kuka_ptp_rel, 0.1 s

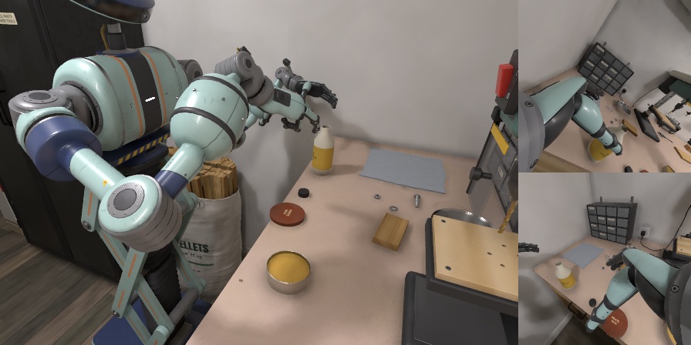R joints 77 20 -57 117 -118 80 -96, 459 101 261, -18 56 -81, 96 29 -1, 96, tips 15 -17 121, 22 113 121, 4 113 124, -10 40 66. L joints 7 33 54 109 87 -87 39, 437 480 219, 42 -86 -31, -90 -43 -3, 96, tips 15 12 123, 21 -106 124, 4 -106 125, -13 -107 122. Torso joints 482. Camera 694 -588 529, -36 79 -49, 91 42 0

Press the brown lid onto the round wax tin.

R: PTP_REL {A1 0.45, A2 -0.47, A3 -2.35, A4 -0.24, A5 -1.52, A6 0.65, A7 -2.21}
L: PTP_REL {A1 0.43, A2 -1.73, A3 -0.96, A4 -1.79, A5 0.08, A6 -0.10, A7 -2.26}
